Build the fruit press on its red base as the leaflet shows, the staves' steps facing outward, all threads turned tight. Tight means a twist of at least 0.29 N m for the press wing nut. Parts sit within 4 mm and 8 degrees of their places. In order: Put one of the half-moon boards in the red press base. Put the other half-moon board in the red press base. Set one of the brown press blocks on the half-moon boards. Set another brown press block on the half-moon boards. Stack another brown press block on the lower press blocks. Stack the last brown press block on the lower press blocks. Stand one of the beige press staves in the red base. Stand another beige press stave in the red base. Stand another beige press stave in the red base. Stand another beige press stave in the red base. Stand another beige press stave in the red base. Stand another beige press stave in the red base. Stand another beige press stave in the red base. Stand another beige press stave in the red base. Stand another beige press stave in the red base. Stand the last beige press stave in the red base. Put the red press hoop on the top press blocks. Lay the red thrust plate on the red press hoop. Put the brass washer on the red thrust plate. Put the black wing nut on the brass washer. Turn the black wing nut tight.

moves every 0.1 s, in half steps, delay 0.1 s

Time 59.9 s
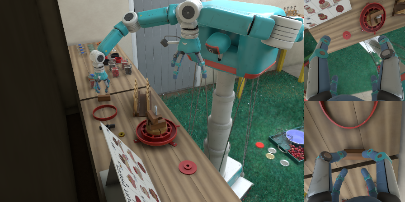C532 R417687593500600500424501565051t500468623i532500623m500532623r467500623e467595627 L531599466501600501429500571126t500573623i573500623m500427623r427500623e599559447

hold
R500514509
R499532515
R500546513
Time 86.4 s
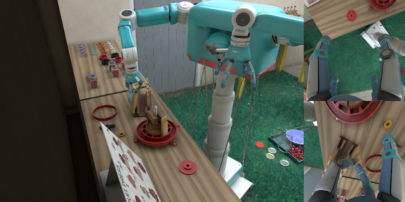C532 R471661537502599514403499525001t500493622i581500620m500507622r419500619e466586595 L571603454500600500429500571126t500573623i573500623m500427623r427500623e640562435

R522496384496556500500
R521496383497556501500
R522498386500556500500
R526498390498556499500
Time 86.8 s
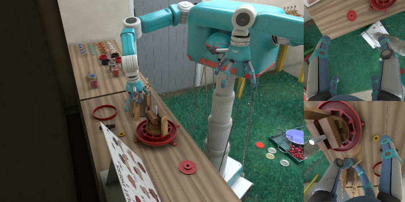C532 R476661508507599509425500566001t500493622i576500622m500507622r421500620e474590573 L571603454500600500429500571126t500573623i573500623m500427623r427500623e640562435

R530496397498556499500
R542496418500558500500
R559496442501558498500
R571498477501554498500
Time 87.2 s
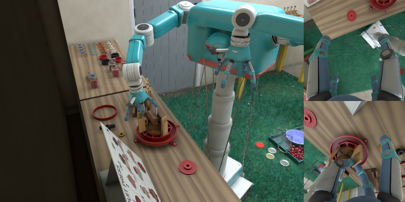C532 R483661486512599505459500591001t500493622i576500622m500507622r421500620e489593553 L571603454500600500429500571126t500573623i573500623m500427623r427500623e640562435

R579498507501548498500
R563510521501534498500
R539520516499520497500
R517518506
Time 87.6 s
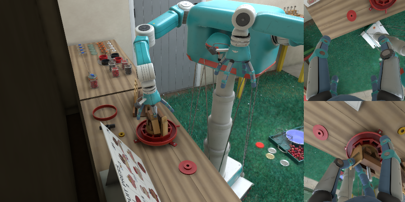C532 R498662484514599501492500600001t500493622i576500622m500507622r421500620e489593554 L571603454500600500429500571126t500573623i573500623m500427623r427500623e640562435

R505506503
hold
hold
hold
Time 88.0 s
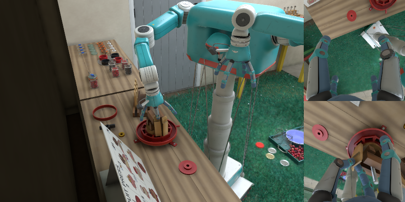C532 R500665485515599501496500600001t500493622i576500622m500507622r421500620e488595555 L571603454500600500429500571126t500573623i573500623m500427623r427500623e640562435

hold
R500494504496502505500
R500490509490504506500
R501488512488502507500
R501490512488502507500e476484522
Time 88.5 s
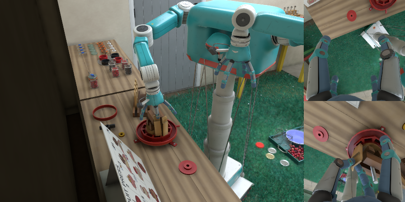C532 R500664485513599498497502600001t500493622i576500622m500507622r421500620e486594557 L571603454500600500429500571126t500573623i573500623m500427623r427500623e640562435

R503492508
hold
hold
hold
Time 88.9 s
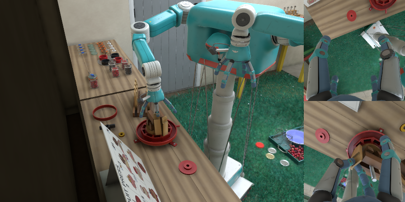C532 R500663487509599491498509600001t500493622i576500622m500507622r421500620e483592560 L571603454500600500429500571126t500573623i573500623m500427623r427500623e640562435

R504502502495500506500
R504508502491500514500
R504508502
R502508501498500504500
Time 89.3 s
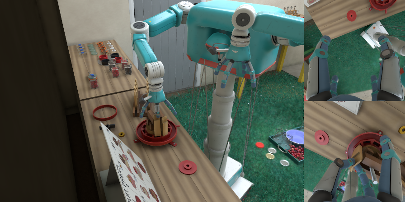C532 R500664487503599488497512599001t500493622i576500622m500507622r421500620e482592560 L571603454500600500429500571126t500573623i573500623m500427623r427500623e640562435

R501510503
R501510503
R502504501
R502500501
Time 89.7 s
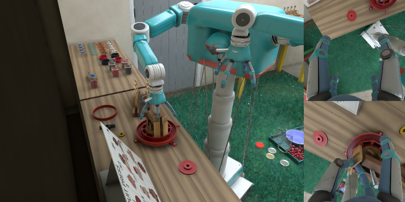C532 R500667487503599488497512599001t500493622i576500622m500507622r421500620e483593560 L571603454500600500429500571126t500573623i573500623m500427623r427500623e640562435

hold
hold
R502512501t500508495m500489493
R502524501t500499500m500499500
R501518503t500498500m500501500
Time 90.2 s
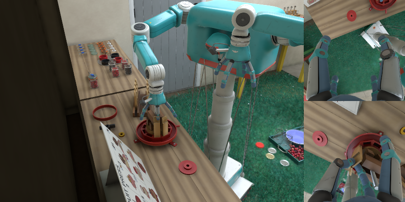C532 R500668487503599488497512599001t500493622i576500622m500507622r421500620e483594560 L571603454500600500429500571126t500573623i573500623m500427623r427500623e640562435

R499502502t500498500m500503500
R499490502t500497500m500504500
R502476501
R502450501t500497500i505500498r496500498
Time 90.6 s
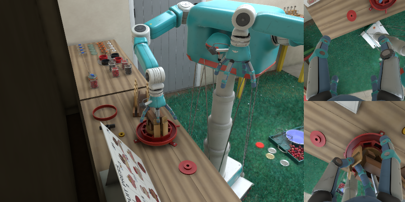C532 R500670487503599488497512599007t500490623i576500622m500510622r421500620e483595560 L571603454500600500429500571126t500573623i573500623m500427623r427500623e640562435

R500428504500498500500t500498500i512500493m500502500r490500494
R498430519502488501500t500498500r487500491
R493446541503476504500i511500493r489500492
R487468574506458505500i511500492r493500494
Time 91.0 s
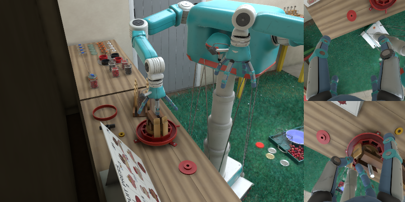C532 R500659487503599488495512599012t500487623i582500619m500512623r415500617e480588562 L571603454500600500429500571126t500573623i573500623m500427623r427500623e640562435

R483484600510442507500m500501501r494500495
R479494617511434505500i505500495r494500495
R478496618512430503500
R478498618512430503500i502500498r497500497
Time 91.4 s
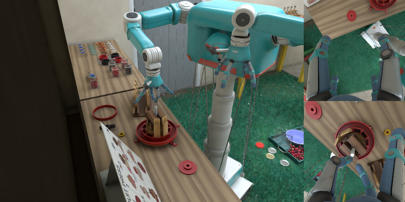C532 R497654508502600495455505589014t500486623i594500610m500514623r407500611e472582576 L571603454500600500429500571126t500573623i573500623m500427623r427500623e640562435

R478498618513430502500i503500497
R478498618513430500500
R479500617512430497500
R478504616513430495500e490482586
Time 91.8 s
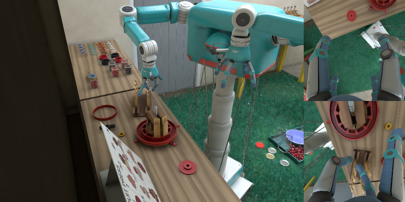C532 R492654530501600503420499560014t500486623i593500611m500514623r404500609e466578595 L571603454500600500429500571126t500573623i573500623m500427623r427500623e640562435

R479512612513434495500e495482580
R484538592511444496500
R489560568507458495500
R494564539504476495500
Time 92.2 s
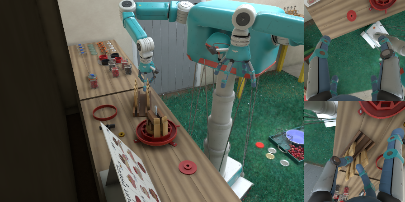C532 R488658557499599513400498509014t500486623i593500611m500514623r404500608e464576611 L571603454500600500429500571126t500573623i573500623m500427623r427500623e640562435

R497552516503492499500
R501528503502498501500
R502506501
R500498500
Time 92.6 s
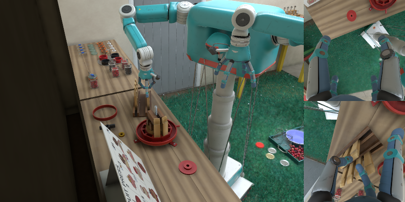C532 R487669563500599516400500498014t500486623i593500611m500514623r404500608e464582613 L571603454500600500429500571126t500573623i573500623m500427623r427500623e640562435

hold
hold
R501518498t500498500m500501500
R501536498
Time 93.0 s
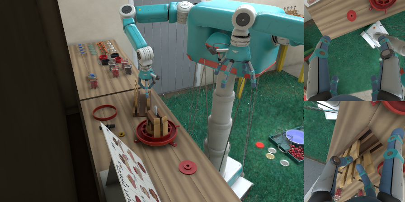C532 R487669562500599516400500498014t500486623i593500611m500514623r404500608e464582613 L571603454500600500429500571126t500573623i573500623m500427623r427500623e640562435

R502538501
R502528501
R502514501
hold
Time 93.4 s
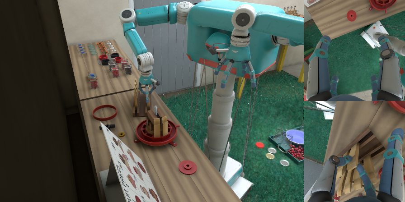C532 R487678562500599516400500498017t500484623i593500611m500515623r404500608e464587611 L571603454500600500429500571126t500573623i573500623m500427623r427500623e640562435

hold
R502498501
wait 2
Rt500505500i503500497m500494500
hold
Rt500505500
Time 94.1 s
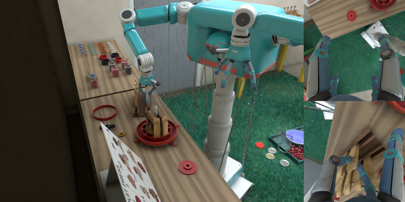C532 R487678562499599516400500498016t500485623i593500611m500514624r404500608e464588611 L571603454500600500429500571126t500573623i573500623m500427623r427500623e640562435

Rt500505500m500493499
Rt500505500m500494499
Rt500501500m500497499
Rt500507496i502500498m500488493r502500502
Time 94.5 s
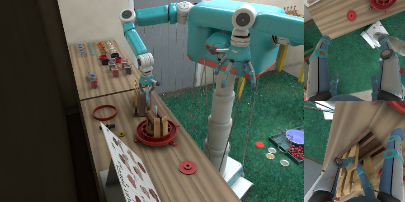C532 R487678562499599516400500498006t500490624i593500612m500509624r404500608e464588611 L571603454500600500429500571126t500573623i573500623m500427623r427500623e640562435

Rt500513491i499500500m500480486r505500504
R499490502t500517488i497500503m500476482
R499462502t500516489i496500503r505500504
R500434496498504499500i496500503m500476483r505500504
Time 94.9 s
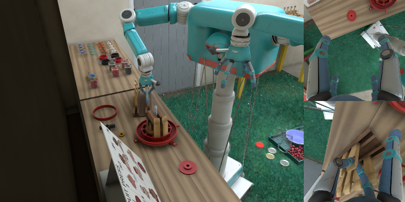C532 R487677562499599516400500498002t500491623i590500614m500507623r407500611e464587611 L571603454500600500429500571126t500573623i573500623m500427623r427500623e640562435

R499414479497516501500t500516490r505500504
R492414456496534503500i496500503r506500504e501454485
R483440421496558505500i498500502r506500504
R477470391494578504500r506500504
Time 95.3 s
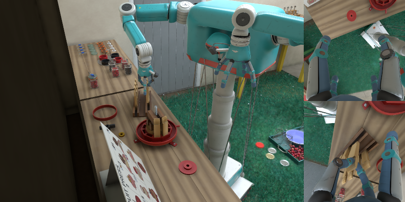C532 R486661557500599514401499511002t500492623i586500617m500507623r412500615e464578612 L571603454500600500429500571126t500573623i573500623m500427623r427500623e640562435

R476490380494588504500r506500503
R476494375494592504500r506500503
R476496375495592502500
R476496375495594502500m500477484r505500502
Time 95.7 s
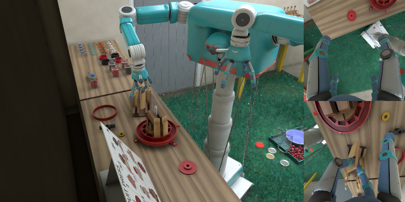C532 R481658535504600509421498561002t500492623i583500619m500507623r419500619e466581595 L571603454500600500429500571126t500573623i573500623m500427623r427500623e640562435

R476498375496596500500
R481498378495596496500
R497498386496598494500
R522498404498594495500
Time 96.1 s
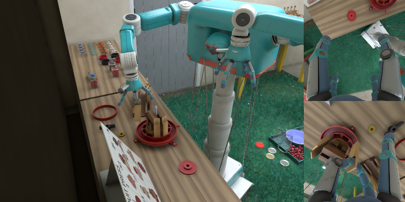C532 R475658504509600500489501599002t500492623i583500619m500507623r424500621e473586574 L571603454500600500429500571126t500573623i573500623m500427623r427500623e640562435

R549500439501582494500
R561508470500564496500
R547526489499540497500
R528534498499522497500
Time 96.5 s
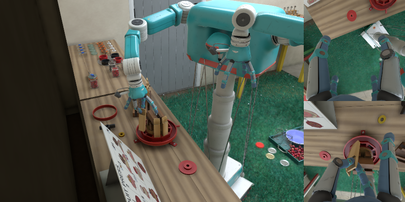C532 R483659489512599494547500588002t500492623i583500619m500507623r424500621e480589563 L571603454500600500429500571126t500573623i573500623m500427623r427500623e640562435

R511522501
hold
hold
hold
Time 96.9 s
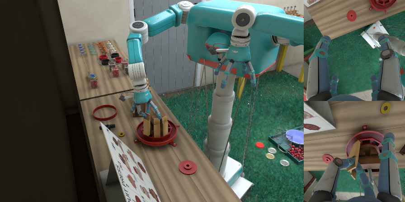C532 R487664488512599492556499583002t500492623i583500619m500507623r424500621e481592562 L571603454500600500429500571126t500573623i573500623m500427623r427500623e640562435

hold
R505500509497500492500
R508504515496500485500
R505508513499500488500
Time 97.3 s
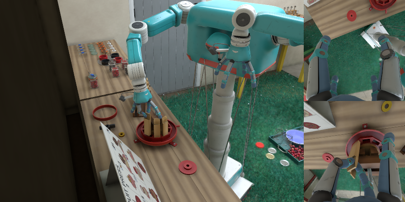C532 R487664489515599491555499583002t500492623i583500619m500507623r424500621e480592563 L571603454500600500429500571126t500573623i573500623m500427623r427500623e640562435

R502510505
R504510502
R504510502
hold
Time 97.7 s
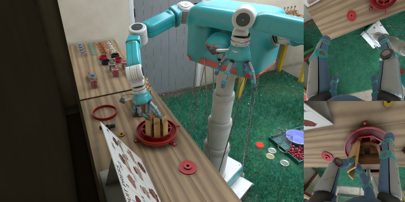C532 R488667490520598491555496583002t500492623i583500619m500507623r424500621e480594565 L571603454500600500429500571126t500573623i573500623m500427623r427500623e640562435

hold
hold
hold
R500514500t500509495i501500500m500488493
R499528502t500501500m500499500
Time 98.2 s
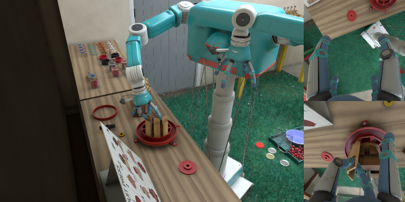C532 R488668491520598491555497583002t500492623i583500619m500507623r424500621e480595565 L571603454500600500429500571126t500573623i573500623m500427623r427500623e640562435

R501522503t500498500m500501500
R502502501t500497500m500502500
R502488501t500496499i499500501m500503499
R502476501i500500501m500504499r499500499
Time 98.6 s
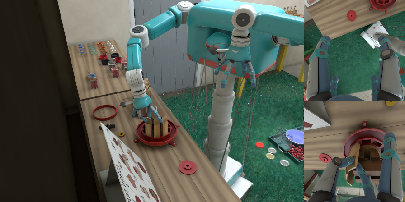C532 R488672491520598491555496583006t500489623i584500618m500509624r424500621e481597564 L571603454500600500429500571126t500573623i573500623m500427623r427500623e640562435

R501460503t500498500i502500499m500504500r496500498
R500450509499494502500i507500495r488500494
R492462534497472505500i508500494r488500493e474468525
R485482564496446509500i506500496r486500491
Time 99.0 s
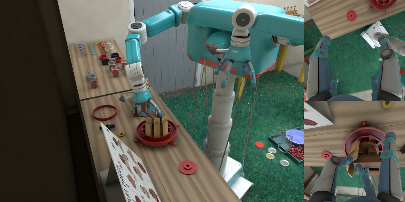C532 R488664492519598491552498586013t500486623i586500617m500513623r418500618e479593566 L571603454500600500429500571126t500573623i573500623m500427623r427500623e640562435

R475494597495422511500i504500497m500501500r489500492
R470498617495406511500i503500497
R470498623497398512500i504500496
R470498623499396511500r497500498
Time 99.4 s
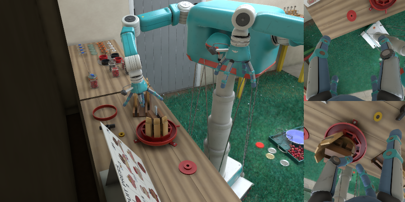C532 R482663513514599498493503600014t500486623i591500613m500514623r406500610e470588580 L571603454500600500429500571126t500573623i573500623m500427623r427500623e640562435

R470498621501396507500i507500494
R468498622503396504500
R467498624505396503500
R469498620506396501500i502500498e494472586
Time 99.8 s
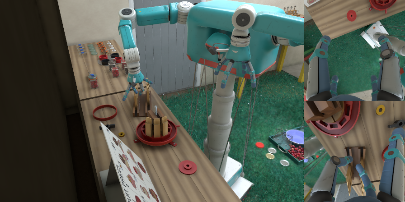C532 R475663540507600507425500567014t500486623i595500610m500514623r403500608e465584600 L571603454500600500429500571126t500573623i573500623m500427623r427500623e640562435

R473502611507404499500e500472578
R476508595508418497500
R485524564506444496500
R492534534504470497500
